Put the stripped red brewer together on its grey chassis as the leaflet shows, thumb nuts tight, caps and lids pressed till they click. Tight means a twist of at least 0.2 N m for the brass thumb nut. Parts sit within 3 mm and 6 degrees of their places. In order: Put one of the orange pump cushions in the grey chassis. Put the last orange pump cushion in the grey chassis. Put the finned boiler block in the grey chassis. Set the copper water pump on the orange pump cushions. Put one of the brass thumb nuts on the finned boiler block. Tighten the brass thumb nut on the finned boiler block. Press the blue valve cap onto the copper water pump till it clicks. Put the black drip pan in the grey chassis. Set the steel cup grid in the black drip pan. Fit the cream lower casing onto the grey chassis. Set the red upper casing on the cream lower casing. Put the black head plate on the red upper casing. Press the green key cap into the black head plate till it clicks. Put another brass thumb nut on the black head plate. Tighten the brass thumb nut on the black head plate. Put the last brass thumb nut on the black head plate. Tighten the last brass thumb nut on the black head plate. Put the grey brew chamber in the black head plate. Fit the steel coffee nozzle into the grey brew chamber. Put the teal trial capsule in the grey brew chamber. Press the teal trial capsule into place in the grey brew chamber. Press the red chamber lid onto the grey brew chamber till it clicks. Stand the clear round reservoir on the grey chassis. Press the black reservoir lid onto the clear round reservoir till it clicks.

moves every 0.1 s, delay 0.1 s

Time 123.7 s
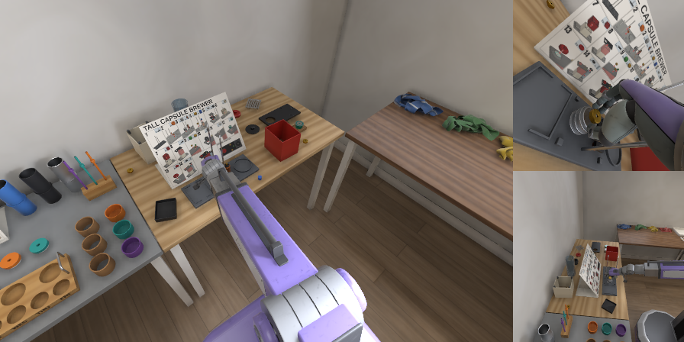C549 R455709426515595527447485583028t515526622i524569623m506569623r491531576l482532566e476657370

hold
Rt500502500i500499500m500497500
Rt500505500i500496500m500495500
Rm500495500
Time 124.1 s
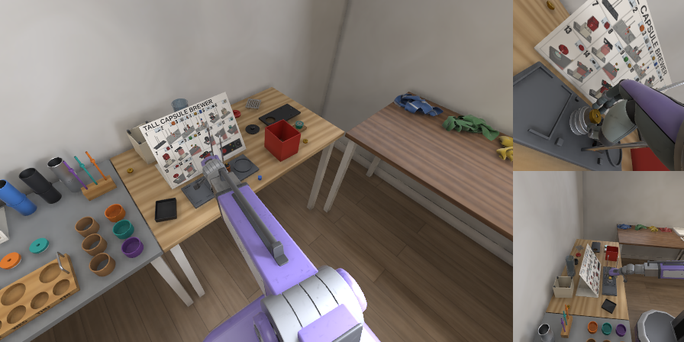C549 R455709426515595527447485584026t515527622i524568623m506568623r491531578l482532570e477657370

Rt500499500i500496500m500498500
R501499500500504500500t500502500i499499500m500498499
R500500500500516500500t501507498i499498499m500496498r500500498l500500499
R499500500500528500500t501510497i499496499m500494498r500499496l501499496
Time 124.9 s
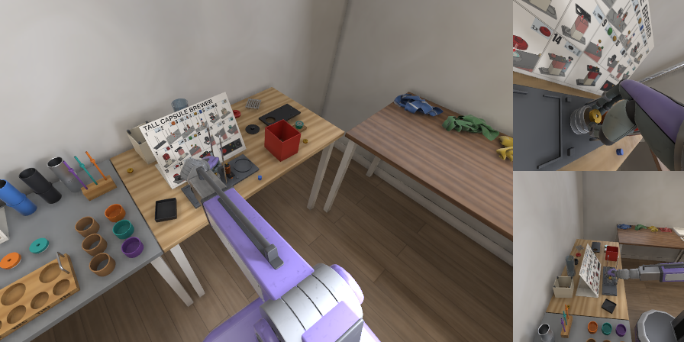C549 R455709426528596510516485598021t513528622i524565623m506565623r492530574l483531564e454658374

R500499503500550499500t504512496r500499496l501499496
R500499503500550499500r500499496l501500496
R500500503499549499500t502512496r500499496l500500497
R501499503499550500500r500499496l500500498
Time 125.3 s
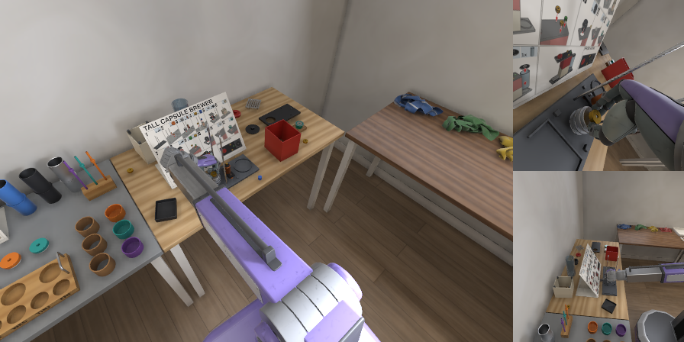C549 R455709426527596489577485562021t513528622i523565623m506564623r492529569l484531559e437659392

R502499503499550500500t503512497r500500496l500500498
R502499502499544499500
R501499501499526499500
Rm500494497r500500497
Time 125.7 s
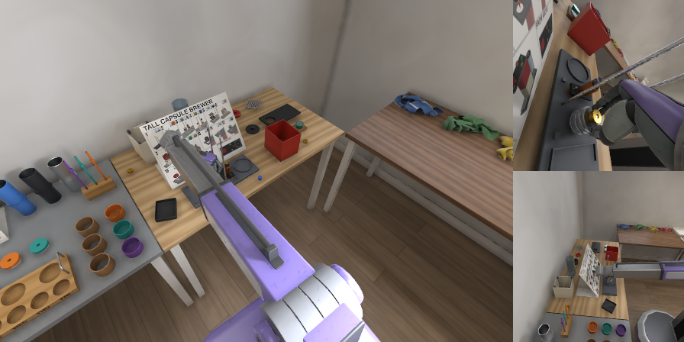C549 R455709427518595476598485511021t513528622i523565623m506565623r492528566l483531557e433659410

R501499500
hold
Rt503507498i500497499m500495498
Rt501502500i500499500m500499500r500501500
R501499500500496500500t500499500i500501500m500501500r500500501
R500499499500485500500
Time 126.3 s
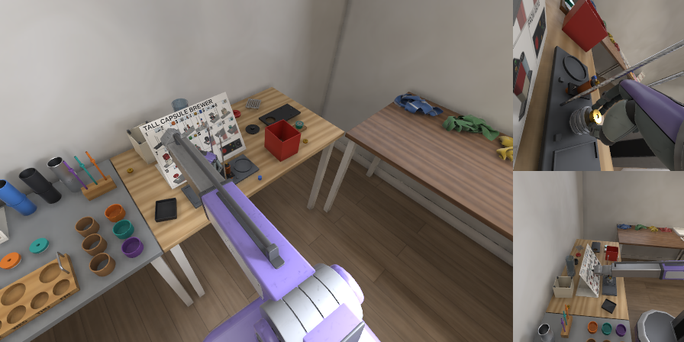C549 R455709427517595475598485509022t513528622i524565623m506566623r492528565l483531556e433659413

R500499498500472500500t500499500i500501500m500501500
R500499497500461500500t500498500i500502500m500501500r500500499
R500499496500454500500t500498500i500502500m500502500
R500499495501450500500
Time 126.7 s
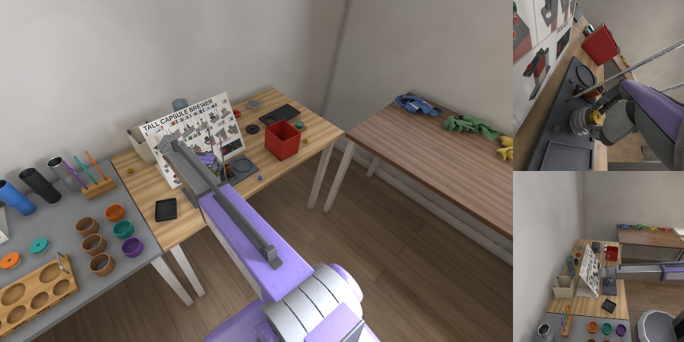C549 R455709427526595484584485552026t513526622i524567623m506568623r492528566l483531557e436659394

R500499495501450500500t501499500i500501500r499501504l500500502
R501499496501451500500t502500500m500501500r499501506l499500508
R503499496501451501500i500501500l499500506
R503499496501451501500r500501503l499501509
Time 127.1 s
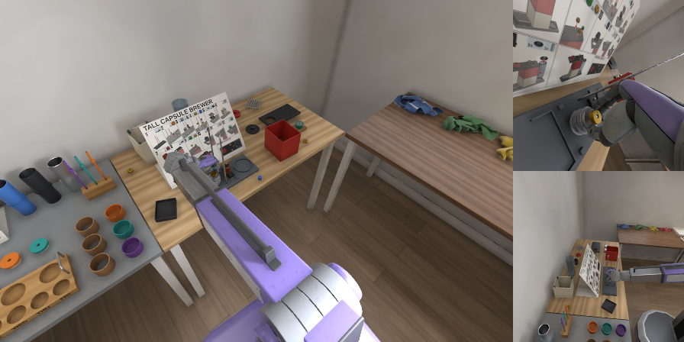C549 R455709426531595505528485595028t514525622i524568623m506569623r491529571l483531561e452658375

R503499496501453501500r500501503
R503500497500457501500r500501503l500501506
R503499498500461502500r500501503l500501502
R503498500501471502500r500501503l500501502
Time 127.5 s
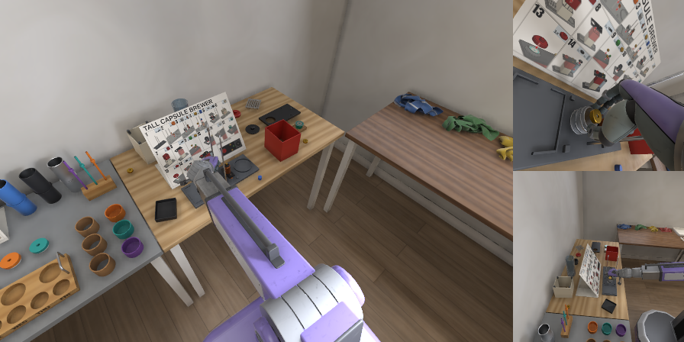C549 R455709426523595521471486595029t515525622i524569623m506570623r491530575l482531568e468657369

R503498500501485501500l500501502
hold
hold
R501499500
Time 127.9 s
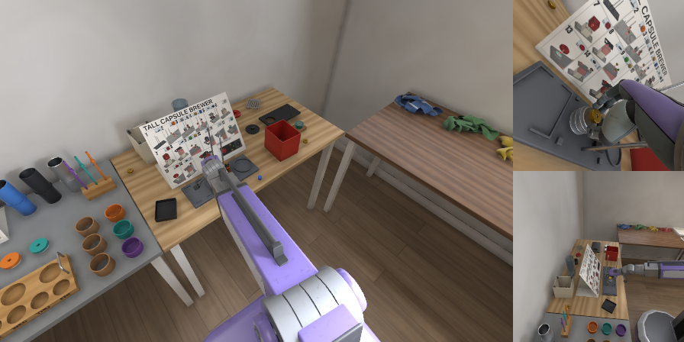C549 R455709426516595527447485583029t515525622i524569623m506570623r491531578l481532570e476657370

Rt500503500i500499500m500496500
Rt500505500i500497500m500495500
R501499500500501501500i500497500m500495500
Rt500502500i500496500m500499499
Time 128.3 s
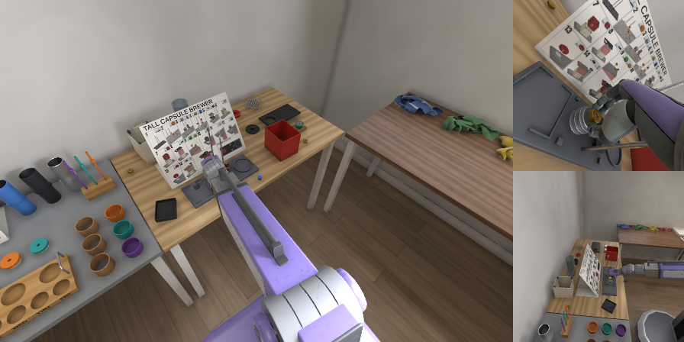C549 R456709426515595527447485584023t515528622i524567623m506566624r491531578l481532570e477657370

R500500500500506500500t501502499i499500500m500498499
R499500500500518500500t501507498i499498500m500495499r500499498l501500499
R498500500500530500500t502511497i499496499m500493498r500499496l502499496
R498499501500540500500t502512497i500495499m500493498
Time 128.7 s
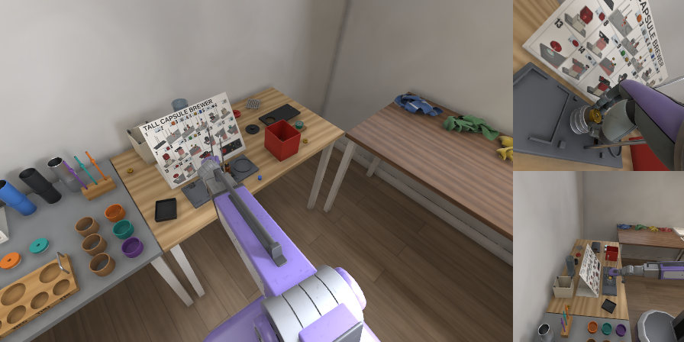C549 R455709426519595523463485592022t514529622i523567623m506566623r491531577l482532569e473657369

R498499502500548500500t503513496i500494498m500492497r500499496l502499496
R499499503501550499500i499494499r500499496l501499496
R499499503501550499500i499495499r500499496l501499496
R499499503500550499500r500499496l501500496
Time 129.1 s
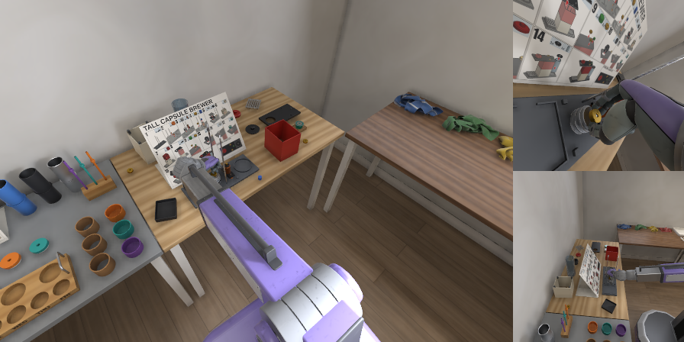C549 R455709426529596504537485592021t513529622i524566623m506565623r492530572l483530563e448658378

R500499504500550499500t504514496r500499496l501500497
R501499504500549499500r500499496l501500497
R501499503499550499500t505514496r500499496
R502499503499550500500
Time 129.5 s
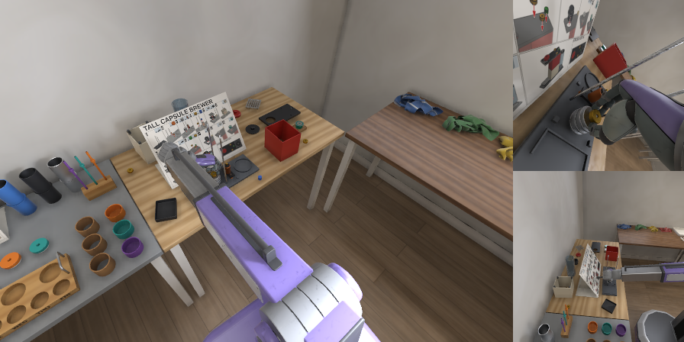C549 R455709426524596483588485544021t513529622i524565623m506565623r492528568l484530559e434659399

R502499503499541500500t506515495r500500496l500501499
R502499502499521499500
R501499500499507499500
hold
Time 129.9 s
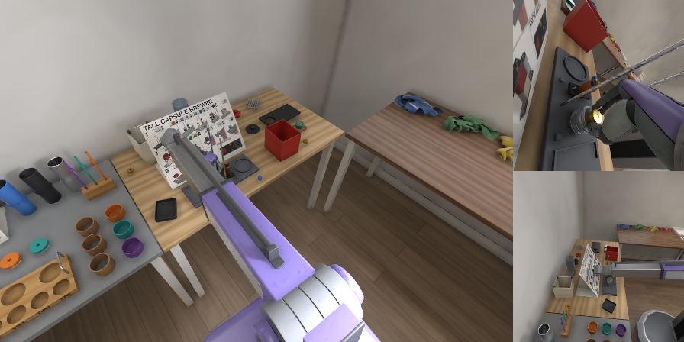C549 R455709427517595475598485509021t514529622i524565623m506566623r492528566l483531557e433659413

Rt504514495r500500497
Rt502508498i500498500m500496499r500500499
Rt500501500i500499500m500499500r500500501l500500501
R501499500500494500500t500499500i500501500m500501500r500500501l500500501
R501499499500482500500l501500500
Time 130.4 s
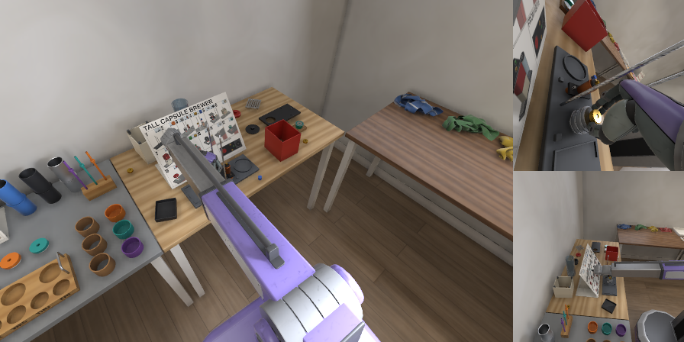C549 R455709427517595475598485512023t514528622i524566623m506567624r492528566l483531557e433659412

R500499498500469500500t500499500i500502500m500501500l500500499
R500499497501459500500t500499500m500501500
R500500496501452500500t500497500i500502500m500502500
R501500495501451500500i500501500
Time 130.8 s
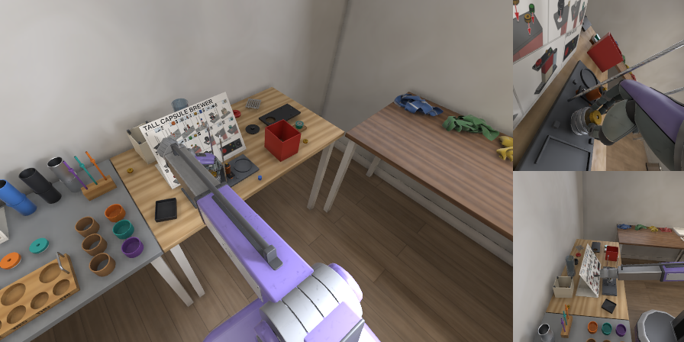C549 R455709427527595485582485555026t514527622i524568623m506568624r492528566l483531556e434659399

R501499495501451500500i500499500
R501499496501450500500t500498500
R502499496501450500500
R503499496501450501500t500500499m500501500l500500501
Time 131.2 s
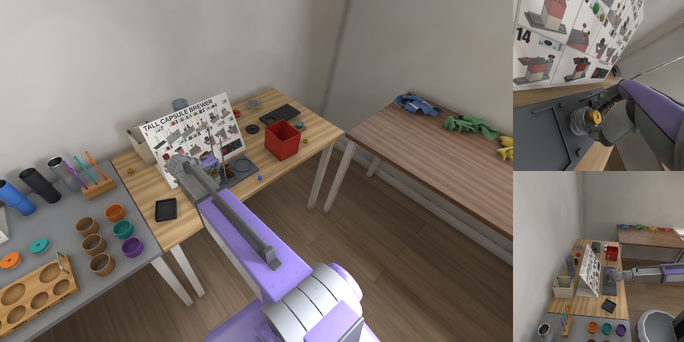C549 R455709426530595507525485596029t514524622i524567623m506569624r492528566l483531556e448658378

R503499496500453501500t500501500
R503499497500459501500i500501500r500500503l500500502
R503500498500463502500l500500502
R503498499501473502500r499501504l500500505
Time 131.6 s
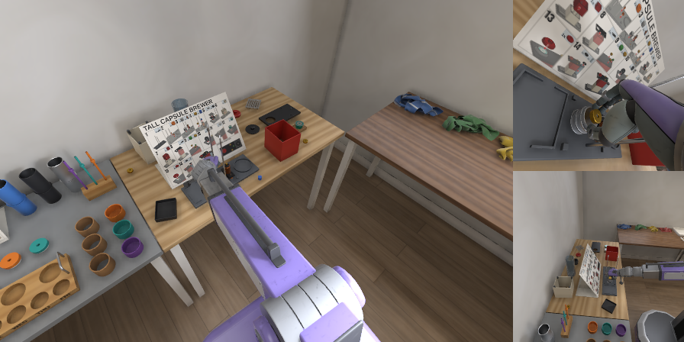C549 R455710425519595524456487589029t514525622i524568623m506570624r492528568l483531558e473657369

hold
hold
Rl500500502
Rt501501500i500501500m500498499r500502506l500501507
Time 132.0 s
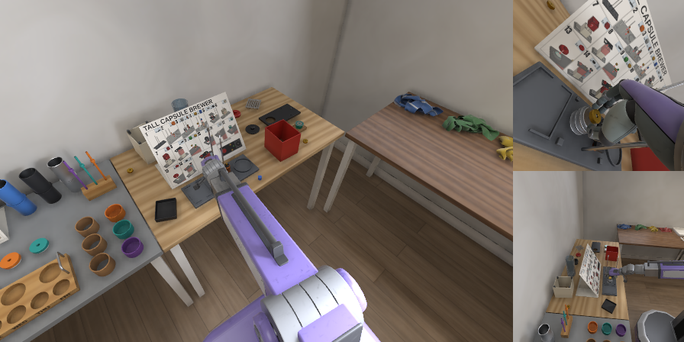C549 R455709426515595527447485584029t514525622i524568623m506570624r491529571l483531562e476657369

Rt501504500i500497500m500494499r500502507l499501509
Rt501506500i500496500m500494499
Rt500505500m500495500
R501500500t500502500i499500500m500499500l500501501
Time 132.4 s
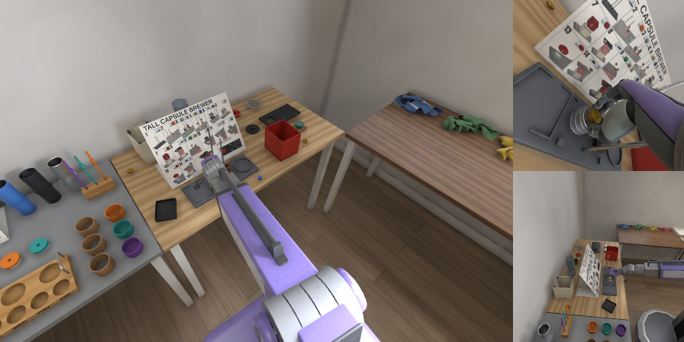C549 R455709426515595526447485584023t515528623i524566623m507566623r491531579l482532570e477657369

R500500500500508500500t500506498i499498500m500497499r500499498l501500499
R500500500500520500500t501511496i499495499m499494497r500499496l502499496
R499500501500533500500t502512496i499493498m499493497
R499500502500543500500t503513496i499492498m500491497r500499496l502499496
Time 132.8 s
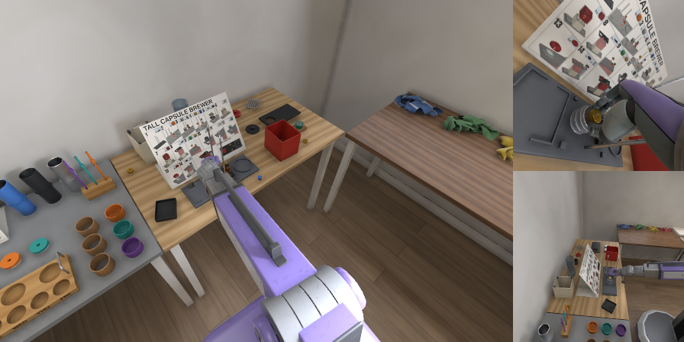C549 R455709426520595523464486592022t514529622i524567623m506566623r492531576l483531568e473657369

R498499503501548499500r500499496l501499496
R498499503501550499500m500493498r500499496l501499496
R499499503501550499500t504514496r500499496l501499496
R499499503500550499500t505514496r500499496l501500497
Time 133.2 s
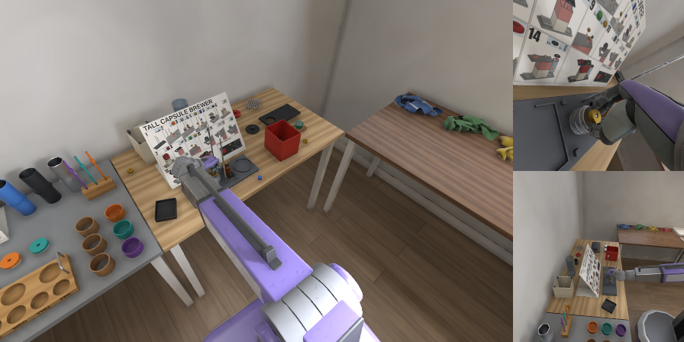C549 R455709426530595503540485590022t513528622i524565623m506564623r492529572l484530562e447658379

R500500503500550500500t504514496r500499496
R500500503500550500500r500499496l500501498
R501499503499549499500
R502499503499550499500r500500496l500501498
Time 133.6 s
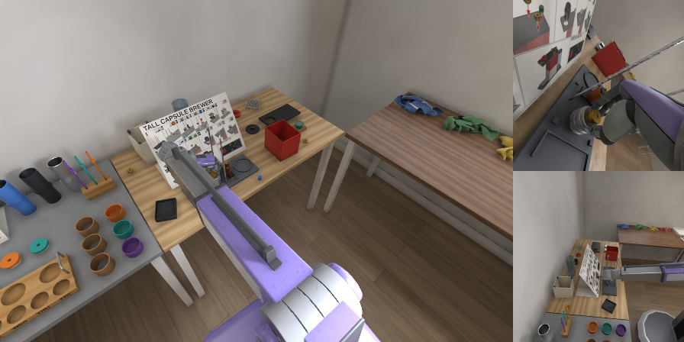C549 R455709426525596485586485548021t512528622i524565623m506565623r492528568l484530559e436659394

R502499502499537500500
R501499501499517500500
Rm500492497r500500497
hold
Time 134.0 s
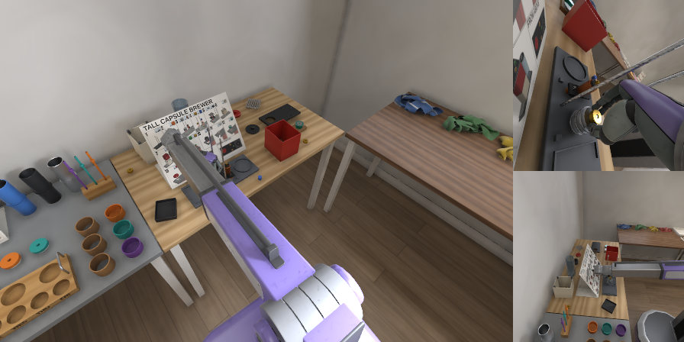C549 R455709427517595475598485508022t513528622i524565623m507565623r492528565l483531557e433659412

Ri499495499m499493497
Rt502507499i500498500m499497499r500500499
Rt499500500i500500499m500501500r500500501
R500499500500492500500t500499500i500501500
R500500499500479500500
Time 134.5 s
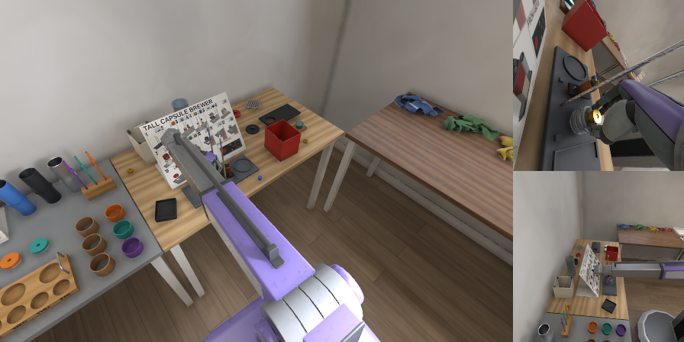C549 R455709427517595475598485510023t512528623i524566623m506567623r492528566l483531557e433659411

R500499497500466500500t500498500i500501500m500501500
R500499496500457500500t500497500i500502500m500501500
R500499496501452500500t500496500m500503500
R501499496501451500500i500501500m500502500
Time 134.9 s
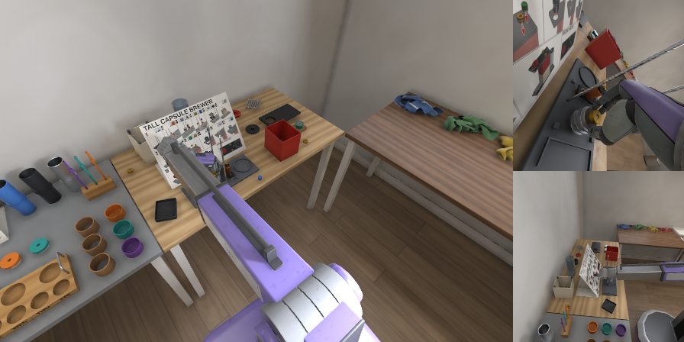C549 R455709427527595486580486558027t512526622i524567623m506568623r492528566l483531557e437659392

R501499496501450500500t500499500i500499500
R501499496501450500500t501500500i499500500r500500503l500500505
R502499496501450501500t502501499i500501500r499501506l499500505
R503499496501451501500l500499507
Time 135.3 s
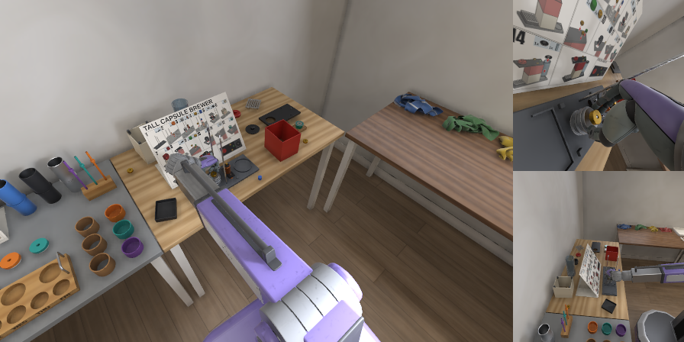C549 R455709426531595505530486594030t512524622i524567623m506570623r492528567l483531558e449658377

R504499497501454501500t501501500l500501508
R504499497500459501500t501501500r500501503l500501506
R503499498500464501500r500501503l500501505
R503498500501476502500r500501503l500502504
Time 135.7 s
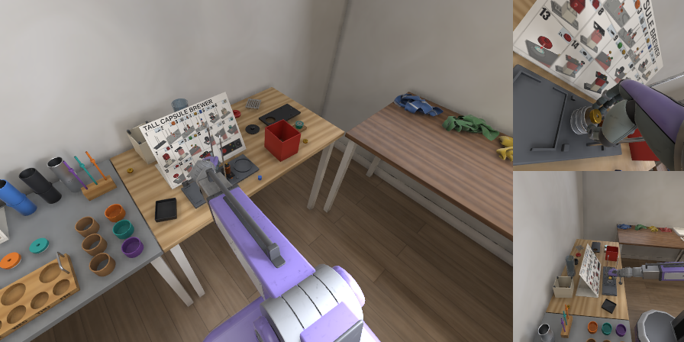C549 R455709426520595523459487590029t514525622i524569623m506570623r491530575l482531567e473657369

Ri500501500r500501502l500501502
R501499500501498501500r500501501l500501502
hold
hold
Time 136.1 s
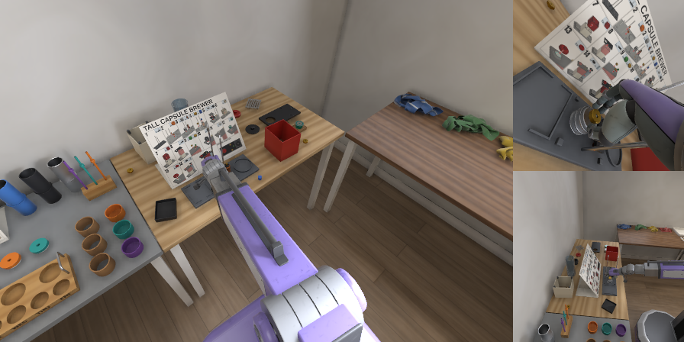C549 R455709426515595527447485583029t515525622i524569623m506570623r491531578l482532569e477657369

Ri500501500m500498499l500500501
Rt500504500i500497500m500494499
R501499500500501500500m500494500
R501499500499503500500t500504500m500498500
R500500500499513500500t500499500i500497500m500501500
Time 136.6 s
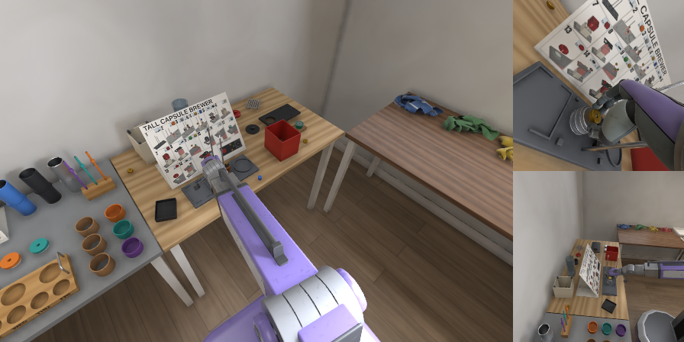C549 R455709426515595527448485584024t515528622i524567623m507566623r491532578l482532570e476657370

R499500500500525500500i500498500
R498500501500537500500t501504499i499499500m500495499
R498499502501545500500t501510498i499498499m500492498r500499496l501500497
R498499503501550499500t502513497i499496499m499491498l502499496
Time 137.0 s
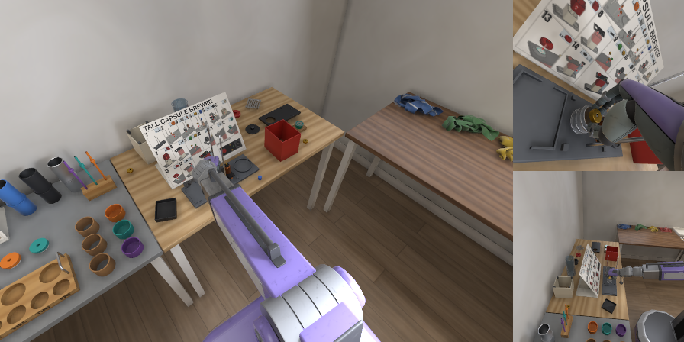C549 R455709426524596517486486598023t514528622i524567623m507566623r491532578l482532570e461657371

R499499503501551499500i499495499m499493498r500499496
R499499503500550499500t504513496m499493497r500499496l502500496
R500499503500549499500r500499496l501499496
R500499503500549499500r500499496l501499496
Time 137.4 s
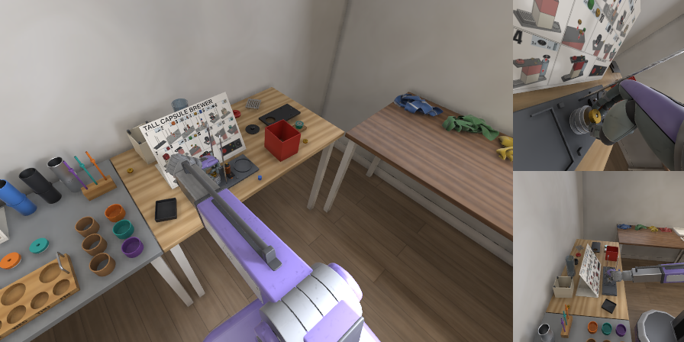C549 R455709426530595497555485582021t512528622i523565622m506564623r492530573l483531564e441658386

R500499503500550499500r500499496l501499496
R501499504499550500500r500499496
R502499504499546500500r500499496l500500498
R502499502499530499500r500499496l500501498
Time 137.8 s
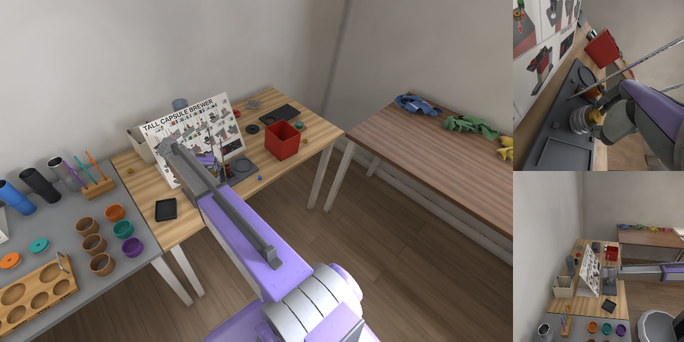C549 R455709426522596481593485534021t512529622i523566623m506565623r492529569l484530560e434659403

hold
Rm500492497r500500496l500501499
hold
Rt503509497i500497499m500494498r500500498
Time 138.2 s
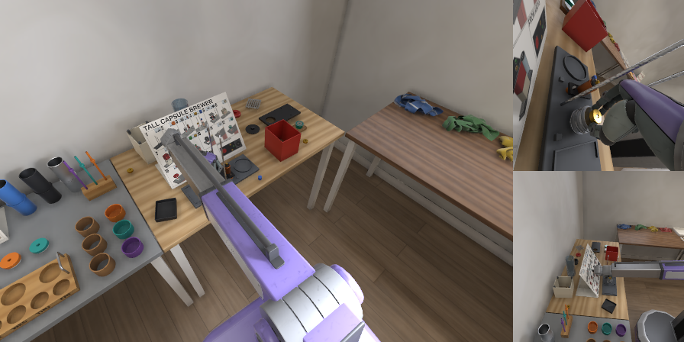C549 R455709427517595475598485509021t512529622i523565622m506565623r492528565l483531557e433659413

Rt501503499i500499500m500498499r500500501
R501499500500498500500t500499500i500501500m500501500
R500499500500487500500
R500499498500474500500t500499500i500501500m500501500
R500499497500463500500t500499500i500502500m500501500
